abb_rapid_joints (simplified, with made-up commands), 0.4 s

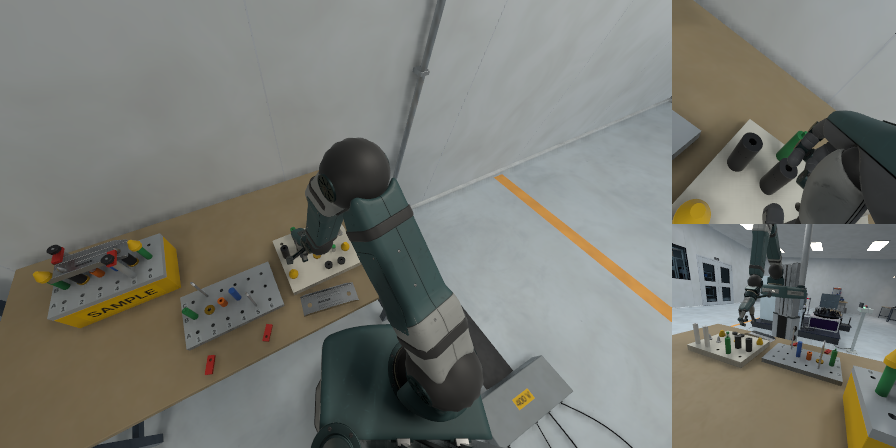R joints -35 43 123 -24 12, 457 305 125, -5 12 -99, 90 43 1, 27, tips 16 18 106, 16 76 107, 6 44 74. Torso joints 776. Base. Head 0 54. Camera 13 173 898, 59 0 -81, 0 -100 0
MoveAbsJ [-35.1,42.6,123.3,-24.0,12.0], v10, fine, tool0;
g_MoveTo 27.4;
Set_thumb [16.0,17.6,106.5];
Set_index [16.2,76.4,107.3];
Set_middle [5.9,43.6,74.2];
Set_torso [775.5];
Set_base [0.0,0.0,0.0];
Set_head [0.0,53.9];

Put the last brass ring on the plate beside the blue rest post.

MoveAbsJ [-27.7,51.3,120.3,-29.3,12.7], v300, fine, tool0;
g_MoveTo 27.3;
Set_thumb [15.9,17.8,106.3];
Set_index [16.2,76.6,107.4];
Set_middle [6.0,43.6,74.4];
